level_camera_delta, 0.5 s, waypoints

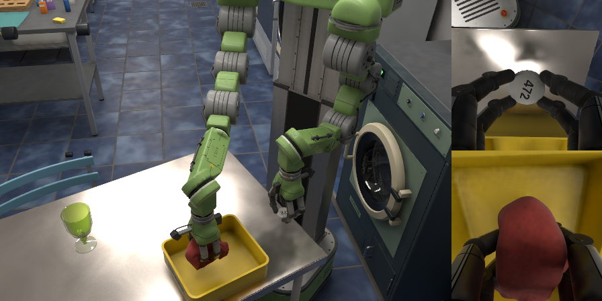R -62 946 748, 0 100 0, -49 0 87, 4, tips 19 -8 146, 18 12 146, -18 8 147, -18 -11 147. L 176 917 880, 0 100 0, 49 0 -87, 28, tips 18 22 145, 18 -22 145, -18 -21 145, -18 21 145. Base. Camera 1016, 0 61 79, 100 0 0

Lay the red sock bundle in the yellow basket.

R499546499499500500496t499507497i500486494m500485493r500514494 L500500500500500500485t499489496i502515495m502515495r502486495 B500500500
